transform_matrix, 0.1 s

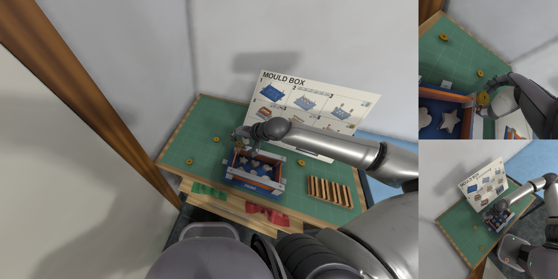R 450 -126 867, 0 0 -100, 78 62 0, 36, tips 12 15 105, 20 63 105, 5 64 105, -9 34 55. Base. Head 0 54. Camera 123 -2 1352, 58 0 -81, 0 -100 0
matrix: -0.623 0.783 -0.003 0.450 0.783 0.623 0.000 -0.126 0.002 -0.002 -1.000 0.867; gripper: 0.036; thumb: 0.012 0.015 0.105; index: 0.020 0.063 0.105; middle: 0.005 0.064 0.105; ring: -0.009 0.034 0.055
base: 0.000 0.000 0.000
head: -0.001 0.949

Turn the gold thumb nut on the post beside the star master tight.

matrix: -0.622 0.783 -0.003 0.451 0.783 0.622 0.000 -0.126 0.002 -0.002 -1.000 0.866; thumb: 0.012 0.015 0.104; middle: 0.006 0.064 0.105
